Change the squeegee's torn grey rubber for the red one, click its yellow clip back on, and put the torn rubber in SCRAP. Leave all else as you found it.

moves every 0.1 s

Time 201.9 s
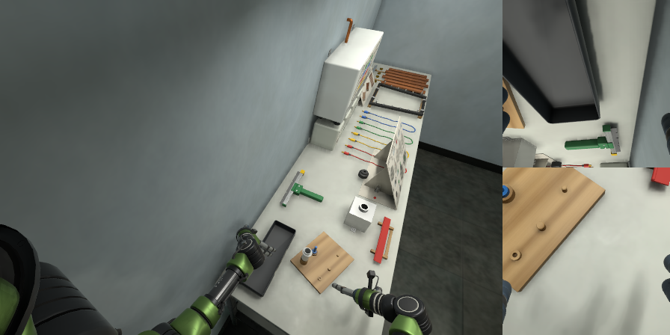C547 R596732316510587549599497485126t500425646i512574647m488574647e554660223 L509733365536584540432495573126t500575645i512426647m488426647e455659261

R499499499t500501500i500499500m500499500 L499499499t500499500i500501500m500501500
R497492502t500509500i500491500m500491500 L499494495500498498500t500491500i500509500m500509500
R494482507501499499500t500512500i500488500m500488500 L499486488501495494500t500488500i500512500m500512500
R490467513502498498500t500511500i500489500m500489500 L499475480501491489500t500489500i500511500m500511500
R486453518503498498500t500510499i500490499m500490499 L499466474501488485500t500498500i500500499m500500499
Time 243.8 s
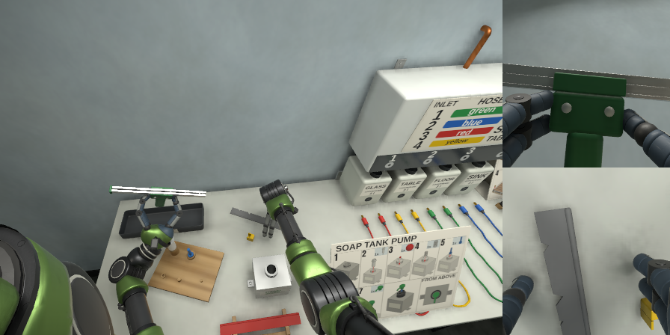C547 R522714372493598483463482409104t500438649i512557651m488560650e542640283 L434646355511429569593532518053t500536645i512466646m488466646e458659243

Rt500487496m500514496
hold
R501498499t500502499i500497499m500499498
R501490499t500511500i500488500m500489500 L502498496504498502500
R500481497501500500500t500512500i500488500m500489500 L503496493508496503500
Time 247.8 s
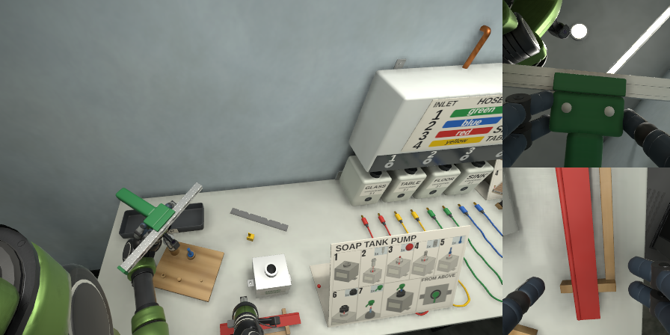C547 R498705284499600509513509401071t500455646i512544647m488544647e575658218 L444629327535411471552493585053t500536645i512466646m488466646e452660253

R500510502
R500517503t500504493i500496493m500496493
R500521504t500504493i500496493m500496493
R500522503t500505493i500496493m500496493
R500521503500500500500t500505493i500496493m500495493
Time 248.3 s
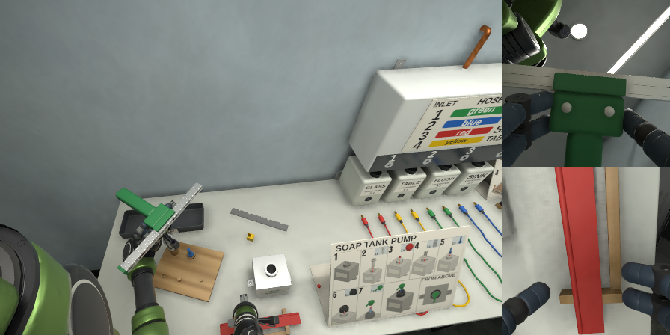C547 R497711286499600509513509401055t500463635i512535636m488535635e574658218 L444629327535411471552493585053t500536645i512466646m488466646e452660253

R500518502t500505495i500496495m500495495
R500516501t500505497i500495497m500495497
R500512500t500505499i500495499m500496499
R500509500t500504500i500495500m500495500
Rt500505500i500495500m500495500
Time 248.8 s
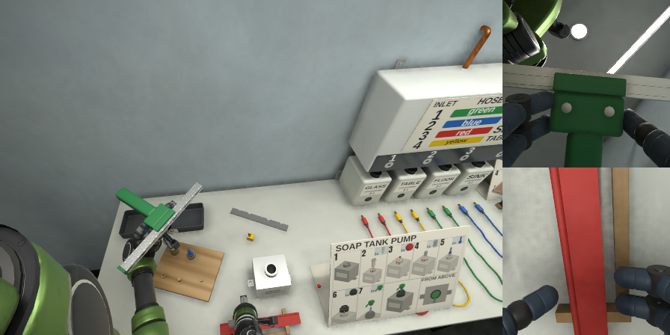C547 R497717286499600509513509401040t500471630i512528631m488528630e573658218 L444629327535411471552493585053t500536645i512466646m488466646e452660253

Rt500505500i500495500m500495500
Rt500505500i500495500m500495500
Rt500505500i500495500m500495500
Rt500505500i500495500m500495500
Rt500505500i500495500m500495500
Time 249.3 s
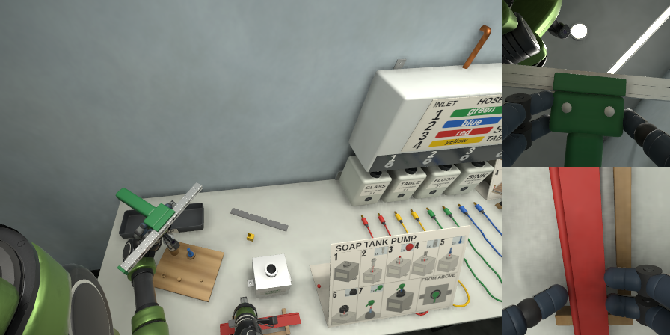C547 R497718286499600509513509401026t500478630i512521631m488521630e573658218 L444629327535411471552493585053t500536645i512466646m488466646e452660253

Rt500505500i500495500m500495500
Rt500505500i500495500m500495500
Rt500502499i500499499m500499499
Rt500504497i500497498m500497498
hold
Rt500506497i500495498m500495498
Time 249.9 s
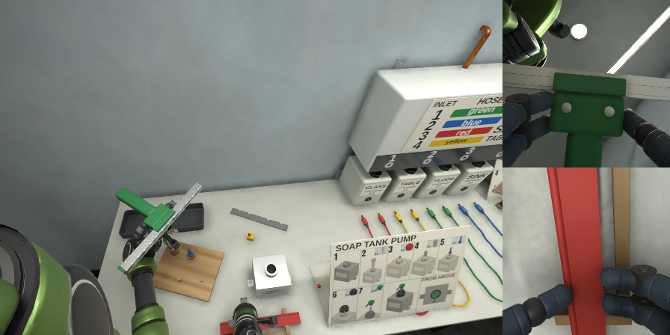C547 R497718286499600509513509401020t500481629i512519631m488519631e573658218 L444629327535411471552493585053t500536645i512466646m488466646e452660253

hold
R501496499t500507497i500494498m500494498
R501491499t500508496i500494497
R500480499 L501499498501500501500
R500470499500501501500 L501499498502499501500
R499467500499505506500 L501499497
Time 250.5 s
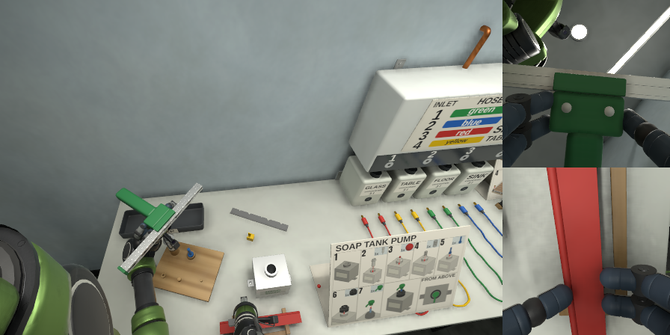C547 R497713286499600509512509401020t500481629i512519631m488519631e573658218 L444629327536411471552493585053t500536645i512466646m488466646e452660253

R498469501497509510500 L501499497502499501500
R497474501496513515500 L501499497502499501500
R497477502495516518500 L501499497502499501500
R496480502495517519500 L501499497502499501500
R496481502495518520500 L501499497502499501500
